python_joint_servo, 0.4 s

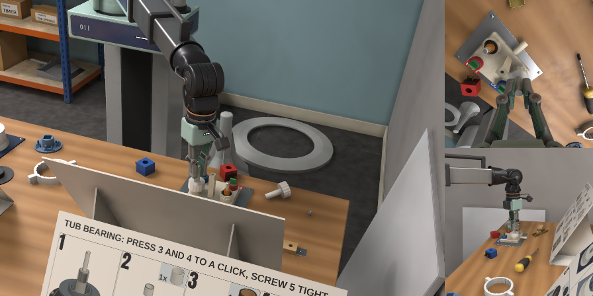R joints -40 85 139 142 0 -85 169, 615 476 84, 0 0 -100, 78 -63 0, 13. Torso joints 663. Base. Camera 1582 765 752, -83 -20 -51, -28 96 8
arm.servo_j([-0.699, 1.488, 0.139, 0.142, 0.002, -1.487, 2.953])
arm.gripper.move(0.013)
torso.move(0.663)
base.move(0.000, 0.000, 0.000)

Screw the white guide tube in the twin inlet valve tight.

arm.gripper.move(0.028)
